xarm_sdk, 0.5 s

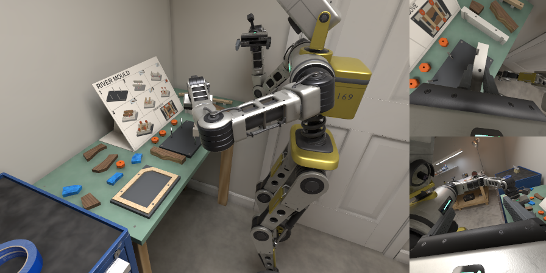R 259 -137 373, -1 100 -8, 99 0 -12, 110. L 435 13 119, 11 -57 -81, -98 -19 0, 23. Base. Camera 192 903 614, 20 -81 -55, -97 -25 2
right.set_servo_cartesian([259.3, -137.0, 373.5, -123.6, -81.7, 33.9])
right.set_gripper_position(850)
left.set_servo_cartesian([435.4, 13.2, 119.3, -179.9, -35.5, -79.3])
left.set_gripper_position(175)
base.move(0.0, 0.0, 0.0)

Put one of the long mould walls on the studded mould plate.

right.set_servo_cartesian([259.2, -137.1, 373.5, -123.7, -81.7, 34.0])
left.set_servo_cartesian([424.1, 52.1, 107.6, -180.1, -35.2, -99.3])
left.set_gripper_position(0)
